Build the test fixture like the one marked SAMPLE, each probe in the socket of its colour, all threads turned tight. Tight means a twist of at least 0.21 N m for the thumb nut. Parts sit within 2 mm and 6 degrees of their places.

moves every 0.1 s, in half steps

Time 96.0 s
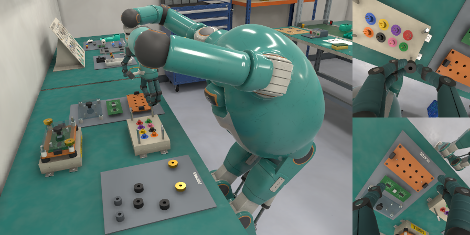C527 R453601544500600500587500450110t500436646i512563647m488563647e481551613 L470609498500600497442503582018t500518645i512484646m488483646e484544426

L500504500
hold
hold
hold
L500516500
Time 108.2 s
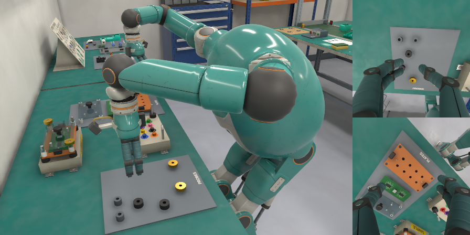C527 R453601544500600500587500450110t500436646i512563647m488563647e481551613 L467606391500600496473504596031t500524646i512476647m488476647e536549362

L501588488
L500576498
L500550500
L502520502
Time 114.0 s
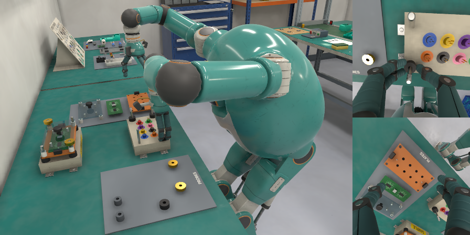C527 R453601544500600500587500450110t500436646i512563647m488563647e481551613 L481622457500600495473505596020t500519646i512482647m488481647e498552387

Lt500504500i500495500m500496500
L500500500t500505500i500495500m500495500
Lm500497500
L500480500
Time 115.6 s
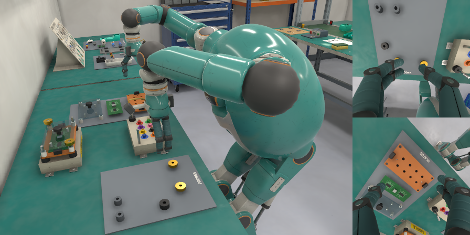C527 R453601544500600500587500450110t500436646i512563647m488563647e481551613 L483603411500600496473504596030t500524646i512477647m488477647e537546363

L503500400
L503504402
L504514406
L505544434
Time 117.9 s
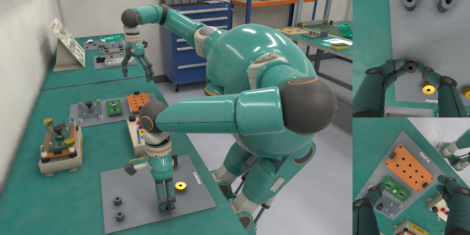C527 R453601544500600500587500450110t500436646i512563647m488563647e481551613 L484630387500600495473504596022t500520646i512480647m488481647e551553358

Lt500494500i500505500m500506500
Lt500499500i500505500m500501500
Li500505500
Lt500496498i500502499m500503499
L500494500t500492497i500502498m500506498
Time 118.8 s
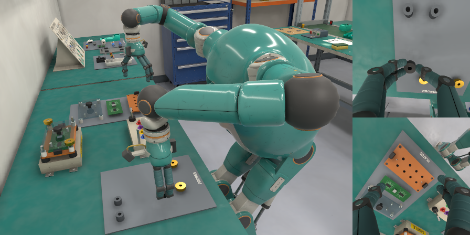C527 R453601544500600500587500450110t500436646i512563647m488563647e481551613 L483618389500600495473504596017t500517645i512483646m488482647e551551359

L477422561t500494498
L472440577i500504499m500506498e435482517
L468460592t500493498
L466476596m500507498
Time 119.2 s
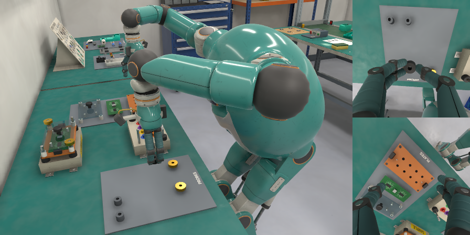C527 R453601544500600500587500450110t500436646i512563647m488563647e481551613 L478604406499600495473504596017t500517645i512483646m488482647e538547362

L464490598
L463498600e408494544
L463500602e408494552
L465500602e413494558
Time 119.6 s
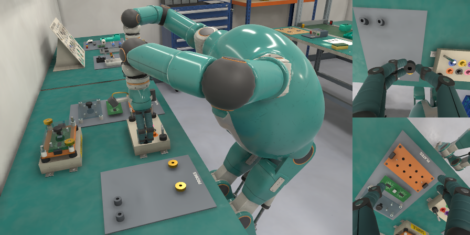C527 R453601544500600500587500450110t500436646i512563647m488563647e481551613 L470603428500600495473505596017t500517646i512483646m488482647e518546372

L465502600e419492564
L464506596
L472512577
L480516553
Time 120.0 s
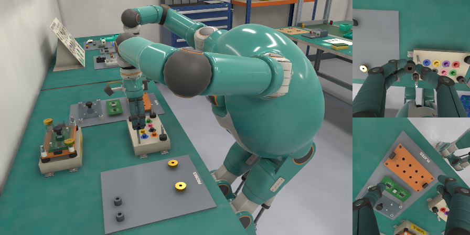C527 R453601544500600500587500450110t500436646i512563647m488563647e481551613 L463604448500600495473504596017t500517646i512483646m488482647e502546386

L491512526
hold
hold
hold
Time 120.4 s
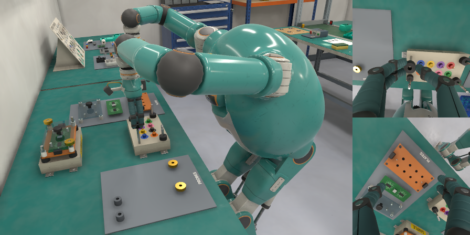C527 R453601544500600500587500450110t500436646i512563647m488563647e481551613 L462606452499600496473504596017t500517646i512483646m488482647e499547388

L500506500
L498510500
L500510500
L500508500
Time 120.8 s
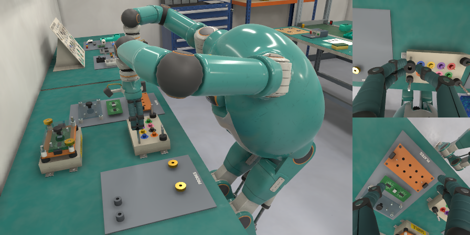C527 R453601544500600500587500450110t500436646i512563647m488563647e481551613 L462607452499600496473504596017t500517646i512483646m488482647e499548388

L500508500
L500508500
hold
L500502500
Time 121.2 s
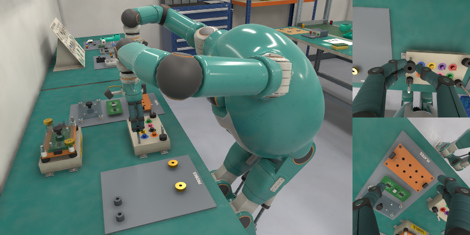C527 R453601544500600500587500450110t500436646i512563647m488563647e481551613 L462609452499600496473504596017t500517646i512483646m488482647e499548388

hold
hold
L500506500500500498500
L498516500500500496500
L498530500500500496500
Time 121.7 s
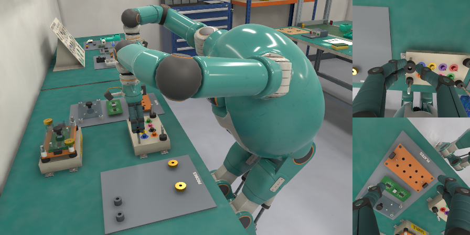C527 R453601544500600500587500450110t500436646i512563647m488563647e481551613 L462611452501600496473504596017t500517646i512483646m488482647e498549388

L500540500
L502544500
L502540500t500495498m500505498
L500528500t500498500i500501500m500502500
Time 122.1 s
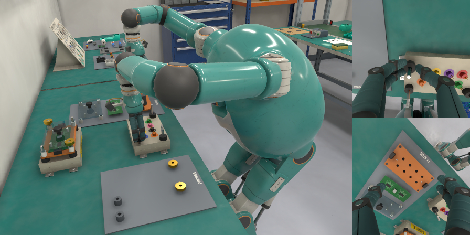C527 R453601544500600500587500450110t500436646i512563647m488563647e481551613 L462620452502600496473505596017t500517646i512483646m488482647e497554388

L500516500t500501500i500499500m500499500
Lt500502500i500498500m500498500
Lt500503500i500496500m500497500
Lt500504500i500495500m500496500
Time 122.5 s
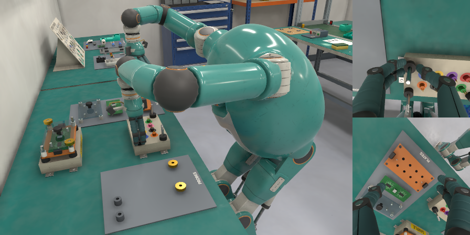C527 R453601544500600500587500450110t500436646i512563647m488563647e481551613 L462622452501600496473505596021t500519646i512481647m488480647e497555388

Lt500506500i500495500m500495500
Li500497500m500497500
R500504500500494498500 L500486500
R500510500500484498500 L500456498e506472504
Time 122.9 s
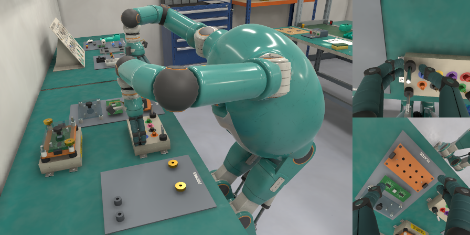C527 R453601544501600500588499452110t500436646i512563647m488563647e481551613 L462620452501600496473505596031t500525646i512477647m488476647e497555388

R500514500500476500500 L500426494e512454501
R500518500500468500500 L500402490
R500520500500466500500 L505404474
R500520500500466500500 L511426443502500502500
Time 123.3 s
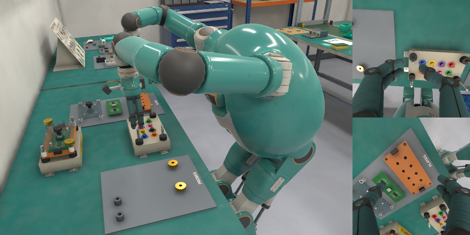C527 R453605544501600500596499472110t500436646i512563647m488563647e481552613 L462602449501600496473505596032t500525646i512477647m488476647e501545387

R500518500500464500500 L516454417
R502516500500464500500 L521480401502500502500
R500516500500466500500 L520500405504500502500
R500516500500466500500 L516510423
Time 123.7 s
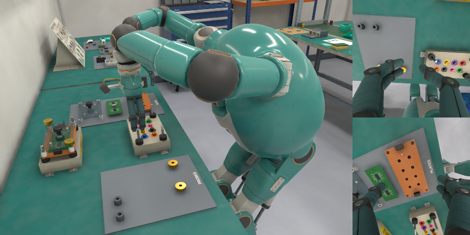C527 R453609544501600501600499498110t500436646i512563647m488563647e481553613 L466596429499600498473501596032t500525646i512477647m488476647e516545373

R500518500500466500500 L512512449500500502500
R500520500500466500500 L505508478
R500528500500472500500
R500542502
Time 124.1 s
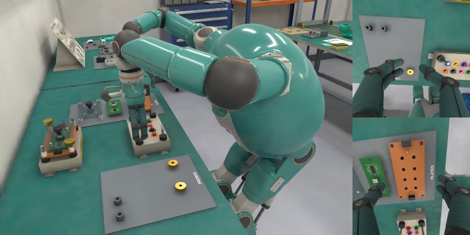C527 R454614544501600501597499523110t500436646i512563647m488563647e480554613 L468598422498600499473501596032t500525646i512477647m488476647e522546370

R500542502
R500524500
hold
hold
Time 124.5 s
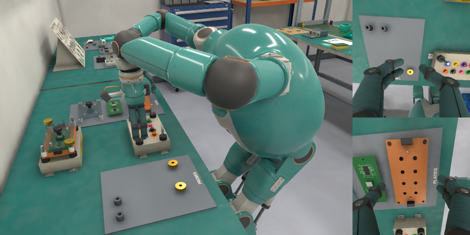C527 R453620544501600501597499524110t500436646i512563647m488563647e480556613 L468598422499600499473501596032t500525646i512477647m488476647e521546370

R498516502
R496536502
R496542500
R498540500t500505500i500497500m500497500
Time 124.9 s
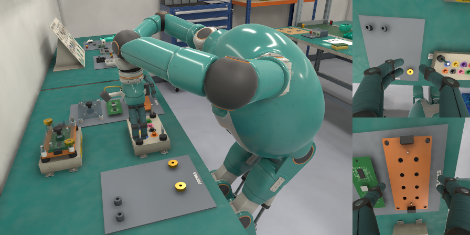C527 R453626544501600501597499524110t500436646i512563647m488563647e479558613 L467598422499600499473501596032t500525646i512477647m488476647e521546370

R500530500i500496500m500496500e498504500
R502522502e498500498 Le504494500
R500510500t500500501i500500499m500500499
Rt500505501i500497501m500497501
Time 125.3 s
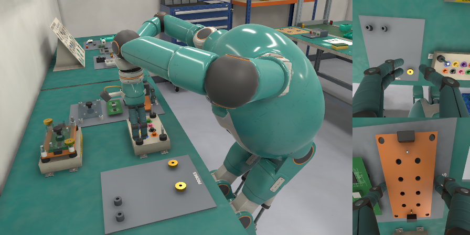C527 R453631544501600501597499524102t500440646i512559647m488559647e479559613 L468597422498600499473501596032t500525646i512477647m488476647e522545370

Rt500511501i500493501m500493501
Rt500515500i500489501m500489501
Rt500511500
Rt500511500i500491500m500491500
Ri500491500m500491500
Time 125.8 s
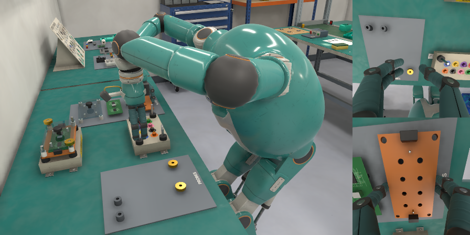C527 R453631544501600501597499523092t500446646i512555647m488555647e479559613 L467598422499600499473501596032t500525646i512477647m488476647e522545370

Rt500513499i500490500m500490500
Rt500513500
hold
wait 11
R500492500
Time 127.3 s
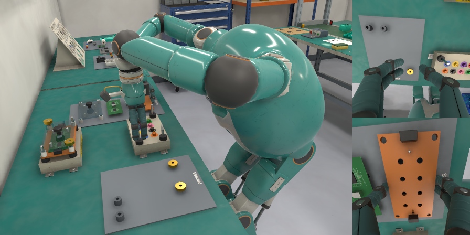C527 R453631544501600501597499523091t500446646i512554647m488554647e479559613 L467598422499600498473501596032t500525646i512477647m488476647e522545370

R500482500
R500456500
R502432496
R503414480
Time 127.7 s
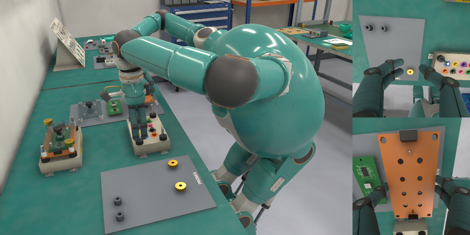C527 R453619544501600501597499523091t500446646i512554647m488554647e480556613 L467598423499600498473501596032t500525646i512477647m488476647e522545370

R508412460
R517434429
R522460405500498500500e424508423
R523480393e420510406
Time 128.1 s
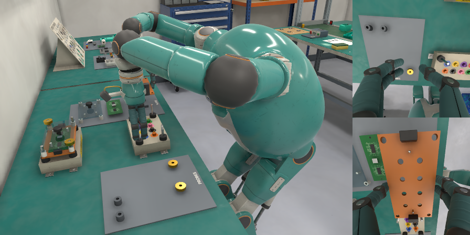C527 R457607527501600501597499524091t500446646i512554647m488554647e469556603 L467598422499600498473501596032t500525646i512477647m488476647e522545370

R525490389500498500500e425506397 L500500498
R525496391
R525498391
R525502391500498500500
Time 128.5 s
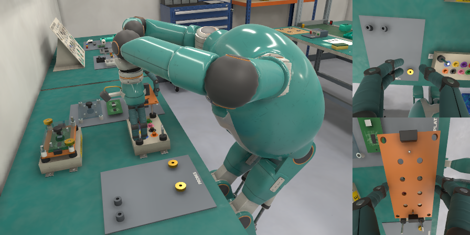C527 R462606503501600502597499525091t500446646i512554647m488554647e454558579 L467598422499600498473501596032t500525646i512477647m488476647e522546370

R525500391
R525502389498498498500e479496385
R525504395
R520510415498498500500
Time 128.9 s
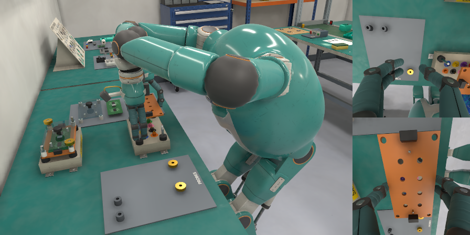C527 R468607480501600502596498526091t500446646i512554647m488554647e449558554 L467598422499600498473501596032t500525646i512477647m488476647e522545370

R513514439
R507510468
hold
R500500500
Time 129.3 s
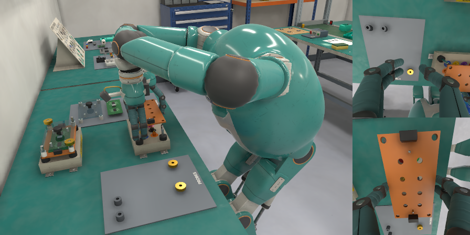C527 R469609474501600501596499527091t500446646i512554647m488554647e449559545 L467598422499600498473501596032t500525646i512477647m488476647e522545370

hold
hold
R498504502
R496510502500500502500
R494514502
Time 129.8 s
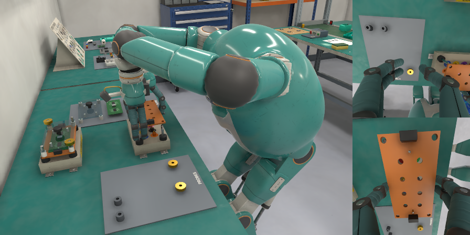C527 R468610474500600501596499527091t500446646i512554647m488554647e448560546 L467598422499600499473501596032t500525646i512477647m488476647e522545370

R496512500
R498510500
R500508500
R500506500
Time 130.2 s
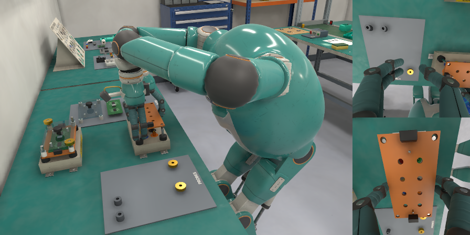C527 R468613474500600501596500527091t500446646i512554647m488554647e448561546 L467598422499600499473501596032t500525646i512477647m488476647e522545370

hold
hold
hold
R502510500
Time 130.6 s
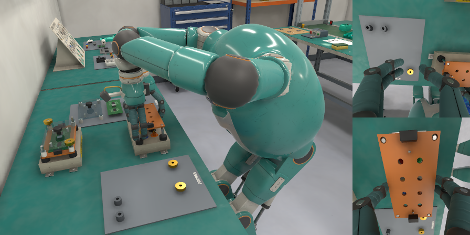C527 R468613474500600501596500527091t500446646i512554647m488554647e448562546 L467598422499600499473501596032t500525646i512477647m488476647e522545370

R502524500498500500500
R500534500
R498538500t500510500i500493500m500493500
R500532500t500503500i500498500m500498500
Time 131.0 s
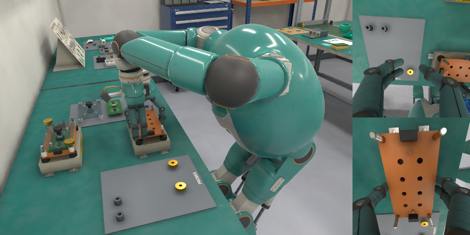C527 R468621474500600500596500527092t500446646i512555647m488555647e448566546 L467598422499600499473501596032t500525646i512477647m488476647e522545370

R500518500t500499500i500501500m500501500
Rt500498500i500502500m500502500
Rt500497500i500503500m500503500
Rt500496500i500504500m500504500
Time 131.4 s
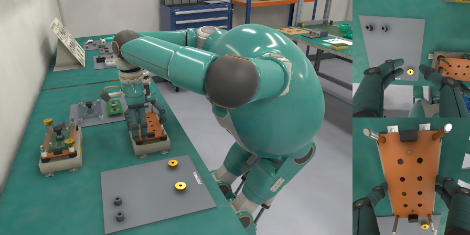C527 R468622474500600500596500527097t500443646i512557647m488557647e448567546 L467598422499600498473501596032t500525646i512477647m488476647e522545370

Rt500495500
hold
hold
R498480502i500501500m500501500
